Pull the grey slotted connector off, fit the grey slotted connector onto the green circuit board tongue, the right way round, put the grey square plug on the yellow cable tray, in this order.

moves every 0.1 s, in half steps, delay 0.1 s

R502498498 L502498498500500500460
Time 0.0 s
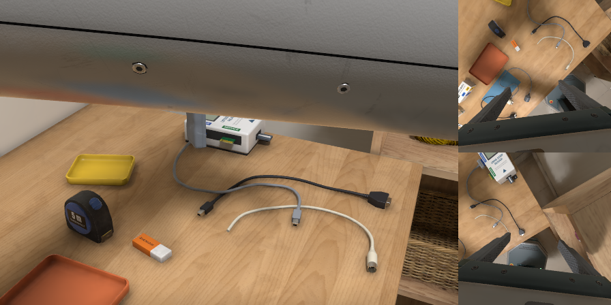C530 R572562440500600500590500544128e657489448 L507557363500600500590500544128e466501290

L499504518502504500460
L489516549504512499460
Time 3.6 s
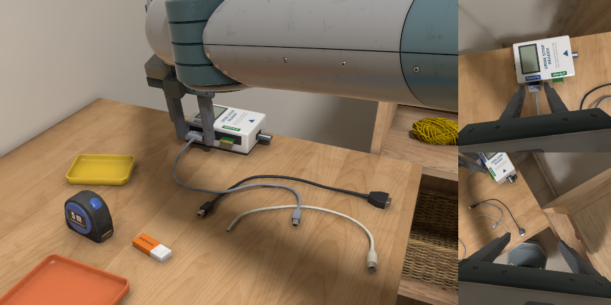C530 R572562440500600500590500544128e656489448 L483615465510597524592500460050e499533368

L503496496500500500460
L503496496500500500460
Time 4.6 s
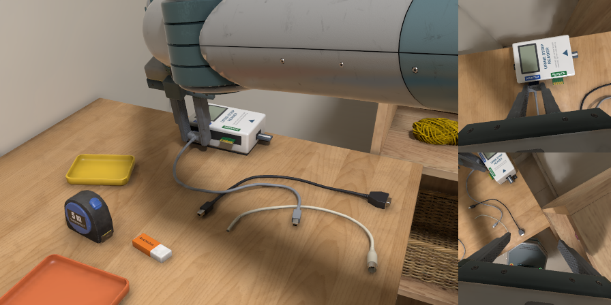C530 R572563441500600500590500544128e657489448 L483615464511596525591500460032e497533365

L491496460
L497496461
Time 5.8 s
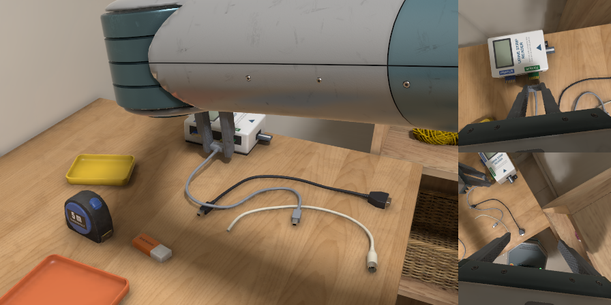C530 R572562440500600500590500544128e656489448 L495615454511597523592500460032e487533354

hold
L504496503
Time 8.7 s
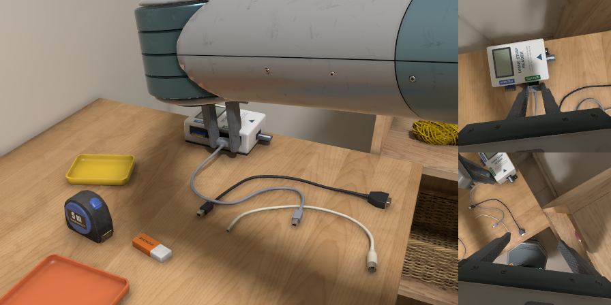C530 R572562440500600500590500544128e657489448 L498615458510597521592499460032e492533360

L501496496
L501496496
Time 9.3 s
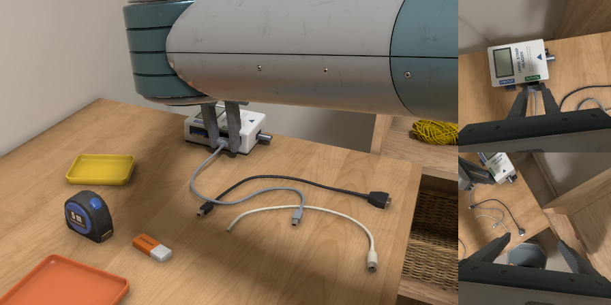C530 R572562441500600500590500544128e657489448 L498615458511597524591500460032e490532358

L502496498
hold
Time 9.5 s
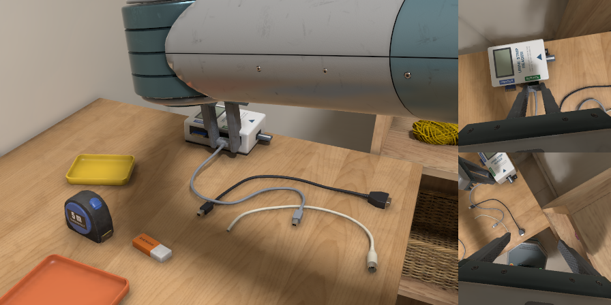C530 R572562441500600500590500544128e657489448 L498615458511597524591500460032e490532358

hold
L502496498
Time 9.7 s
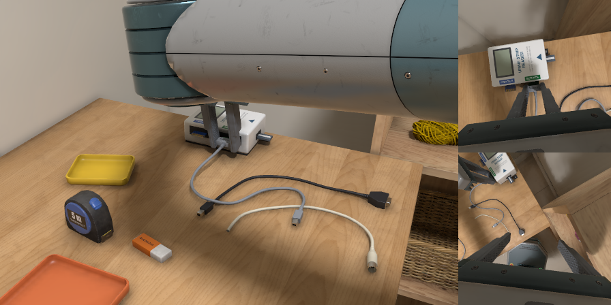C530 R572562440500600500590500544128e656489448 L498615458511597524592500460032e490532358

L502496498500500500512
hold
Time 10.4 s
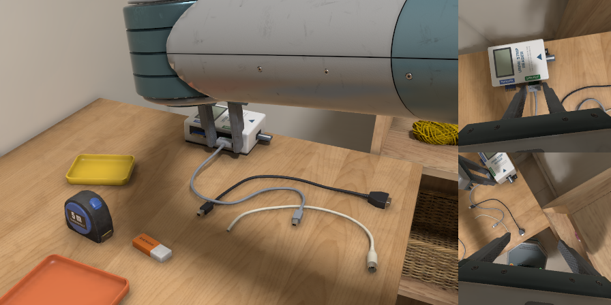C530 R572562440500600500590500544128e657489448 L498615458511597524591500460044e490532358

L517432454495498503500
L541450420489494504490
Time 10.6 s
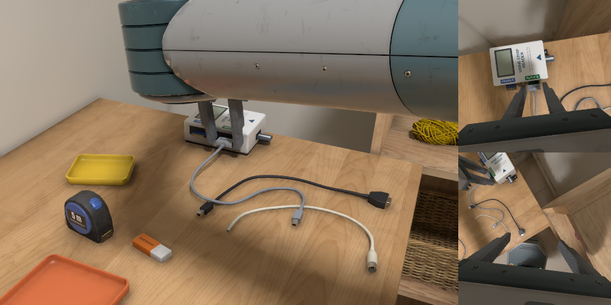C530 R572563441500600500590500544128e657489448 L498609457510597524592500460044e487529355

L562480396483492505500e467478457
L574502384481492505500e471486458
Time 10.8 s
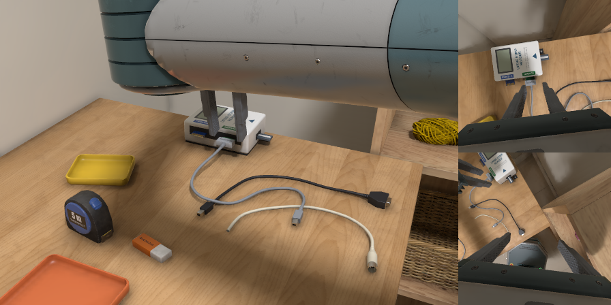C530 R572562440500600500590500544128e657489448 L501605450508597521592500461033e484526351

L577514380481492505500e478488467
L580520378481492505500
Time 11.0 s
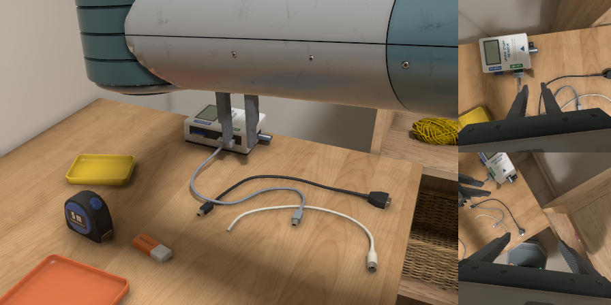C530 R572562440500600500590500544128e657489448 L507606440506599516593500464034e481525347

L580520378481492505500
L579520380480492507500
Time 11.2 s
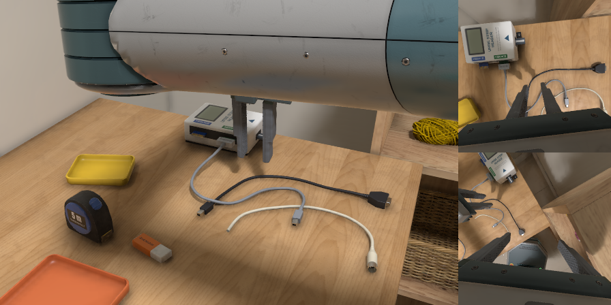C530 R572562440500600500590500544128e657489448 L512607432505599512594500466034e480525345

L571518391481492505500
L562516408483494505500
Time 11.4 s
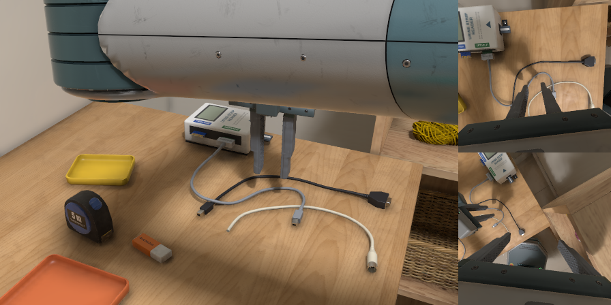C530 R572562440500600500590500544128e657489448 L520609420502600506595500469034e478525342

L542510437
hold
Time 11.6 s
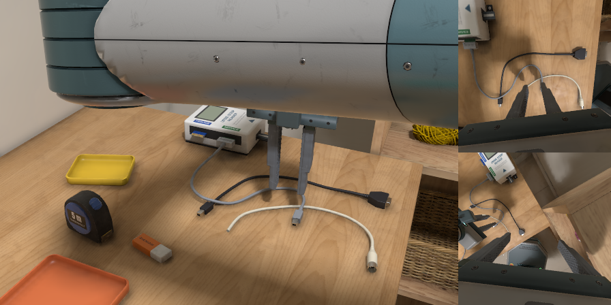C530 R572562440500600500590500544128e657489448 L525611412500600502595500470034e478526342

hold
hold
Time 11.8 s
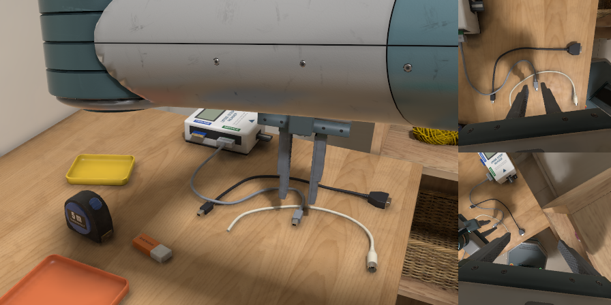C530 R572562440500600500590500544128e656489448 L527611410500600501596500471034e478526342

hold
L503520496500508500500e505506507
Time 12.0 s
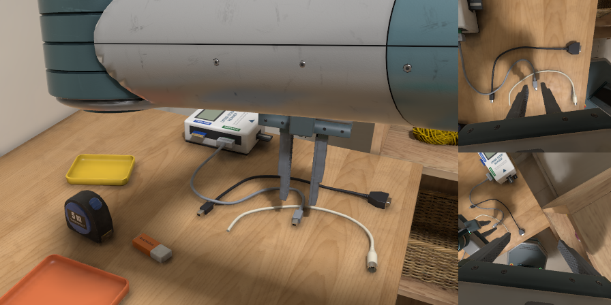C530 R572562440500600500590500544128e656489448 L527611410500600500596500471034e478526342

L505542493500514500500
L503552492
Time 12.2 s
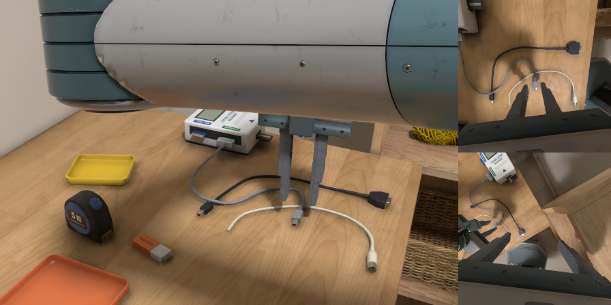C530 R572562440500600500590500544128e656489448 L527613410500600500595500468034e479527342

L503546496
L502528498500502500500
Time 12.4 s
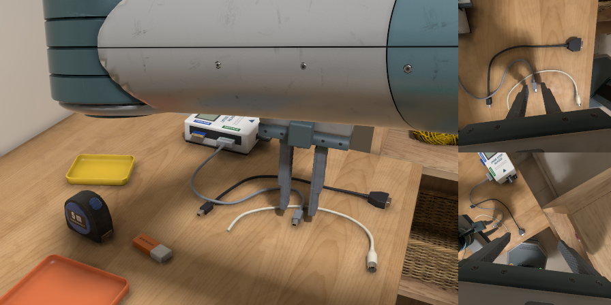C530 R572562440500600500590500544128e657489448 L527617409500600500594500465034e479528342

hold
hold
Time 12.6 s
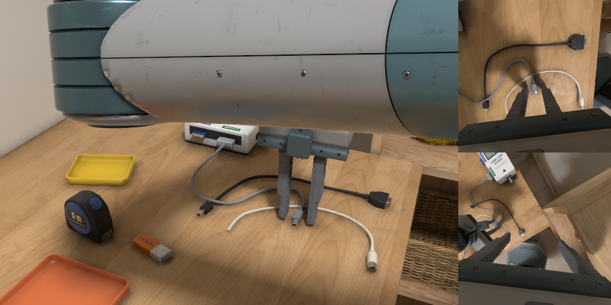C530 R572562440500600500590500544128e657489448 L527620409500600500594500465034e479531342

L502498498500500500466
hold
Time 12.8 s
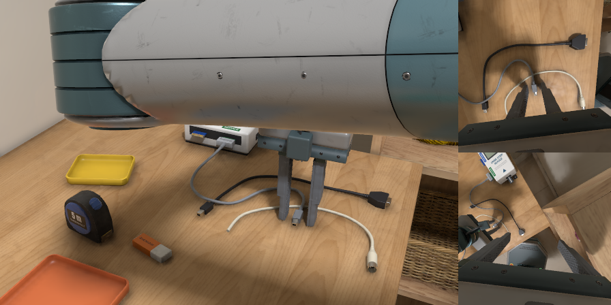C530 R572562440500600500590500544128e657489448 L527620409500600500593500464034e479531342

hold
hold
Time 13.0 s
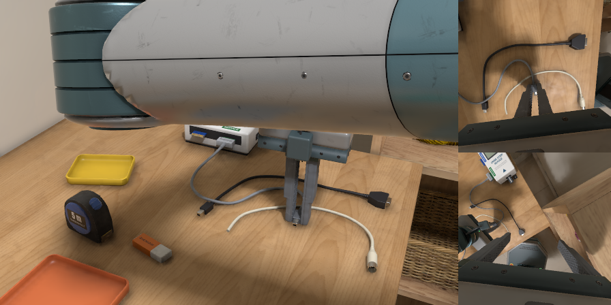C530 R572562440500600500590500544128e657489448 L527620409500600500593500464012e479531342

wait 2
L496468501502502502500
L485438505502504502500
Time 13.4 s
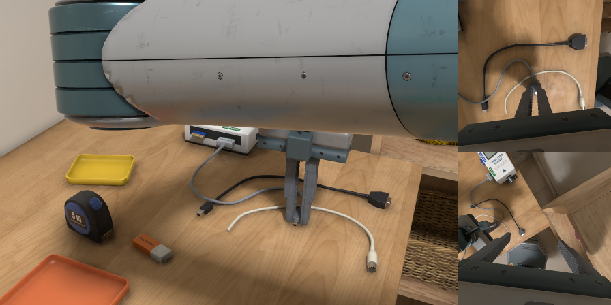C530 R572562440500600500590500544128e657489448 L527620409500600500593500464012e479530342

L465408514505508505500
L443398520507512507500
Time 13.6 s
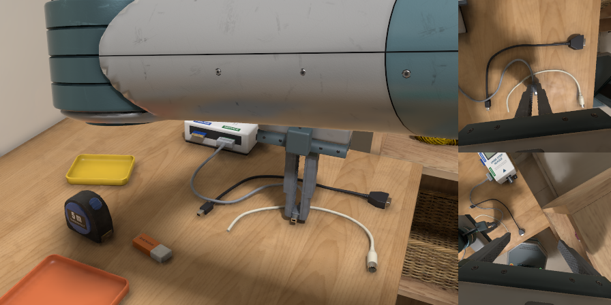C530 R572562441500600500590500544128e657489448 L526616409500600500593501464012e479528341

L424400525508514510500e483438481
L411408530508516510500
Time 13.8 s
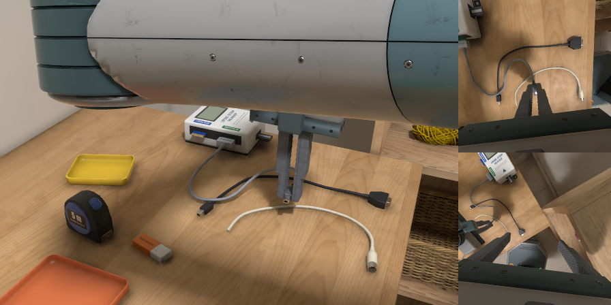C530 R572562440500600500590500544128e657489448 L522608411498600503592503461012e477524340

L396426534506514509500
L387442538506514509500
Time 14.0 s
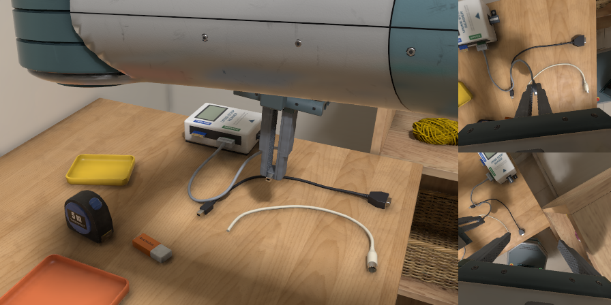C530 R572562440500600500590500544128e657489448 L514600414495600505590506457012e475518337

L381460541508514510500
L378470544510516512500
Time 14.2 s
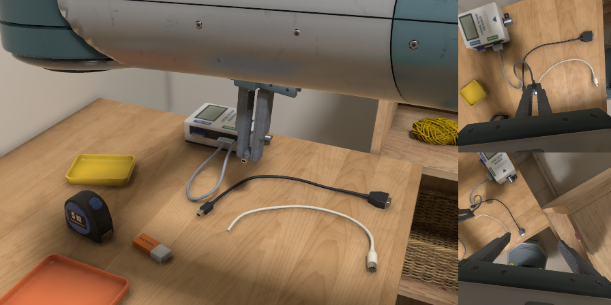C530 R572562440500600500590500544128e657489448 L502594418493599507587510452012e474515334

L377480546510516512500
L376486546508514512500e503496507
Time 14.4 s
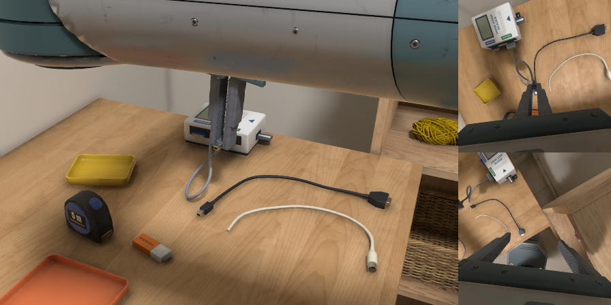C530 R572562440500600500590500544128e657489448 L491592422491599511584513448012e473514333

L375494548508514512500e506498513
L375502548508514514500e509506518
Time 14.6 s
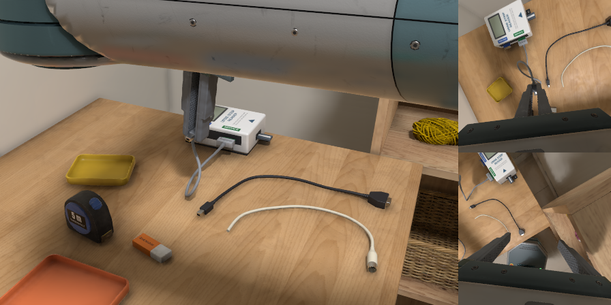C530 R572562440500600500590500544128e657489448 L481590426489599513582517445012e474514334

L377512548510516514500e511514528
L379520549510516514500
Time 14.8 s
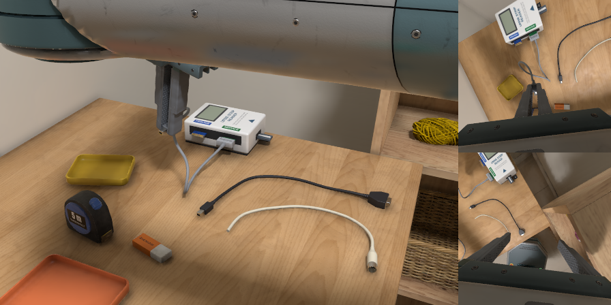C530 R572563440500600500590500544128e657489448 L470591430486598516579520442012e474514336

L383532548508514514500
L390548547508514514500
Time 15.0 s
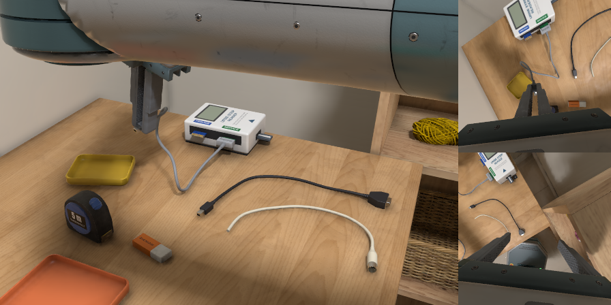C530 R572563440500600500590500544128e657489448 L459593435484597519575524438012e476516338

L403568543507514516500
L413582539507514516500
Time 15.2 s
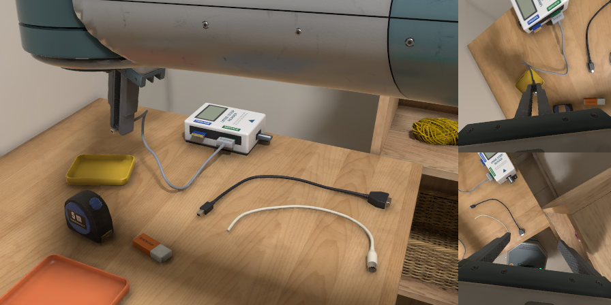C530 R572562440500600500590500544128e657489448 L449597439482596521572527436012e478520343

L431580530508512514500
R502498498 L447568523506510511500
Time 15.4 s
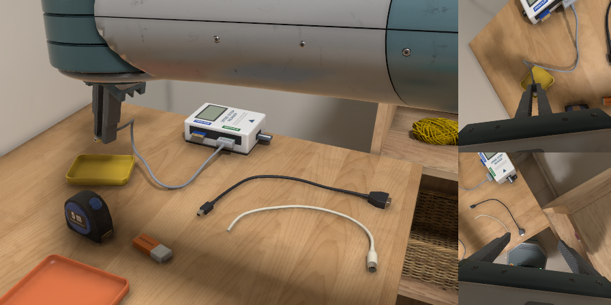C530 R572562440500600500590500544128e657489448 L442605442479595523568531433012e481525347

L469542515
L487520506
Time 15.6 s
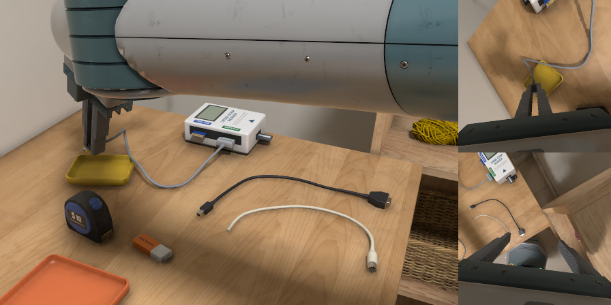C530 R572562441500600500590500544128e657489448 L438609444478594525565533432012e482527348

hold
hold
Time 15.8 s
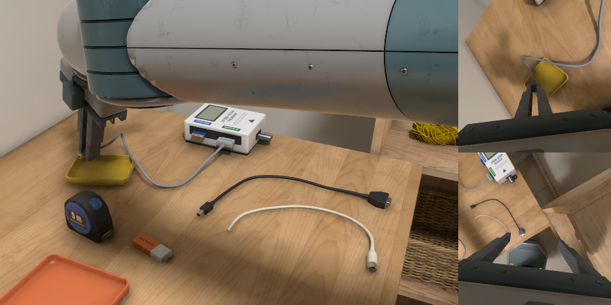C530 R572562440500600500590500544128e657489448 L436612445476594526564535432012e483529350

hold
L502512498
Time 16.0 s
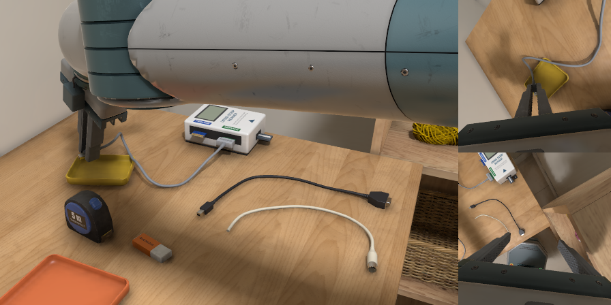C530 R572562440500600500590500544128e657489448 L436612445476594526564535432012e483529349

L502526500
L502532498
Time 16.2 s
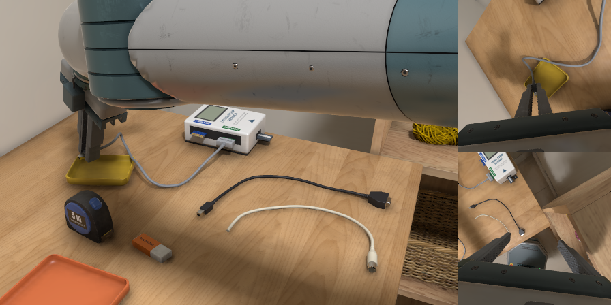C530 R572562440500600500590500544128e657489448 L436613445476594526564535432012e484530350

L504526499
L504514499
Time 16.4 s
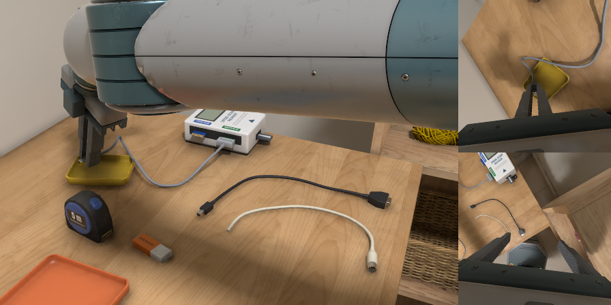C530 R572562440500600500590500544128e657489448 L436617445477594526564535432012e485532351

L504504499
hold
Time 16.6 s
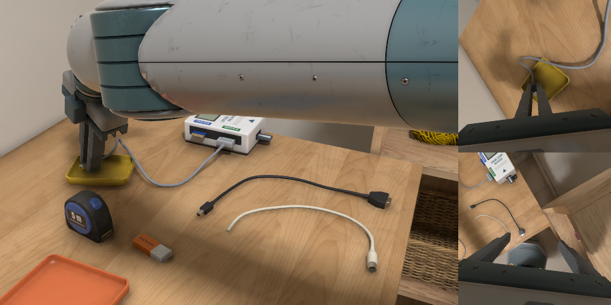C530 R572562440500600500590500544128e657489448 L436618445476594526564535432012e485533351

hold
L502496498500500500512
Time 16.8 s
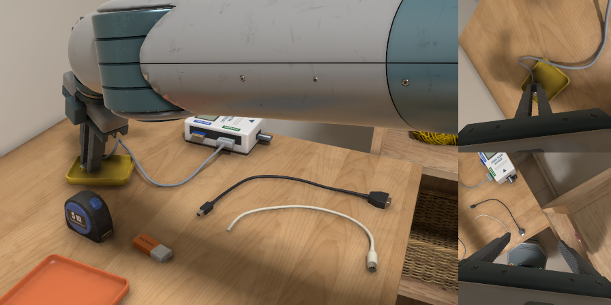C530 R572562440500600500590500544128e657489448 L436618445476594526564535432012e485533351

hold
hold
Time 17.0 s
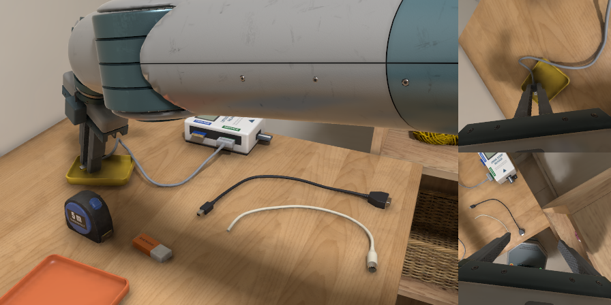C530 R572562440500600500590500544128e657489448 L436618445476594526564535432024e485533351

hold
L505496497
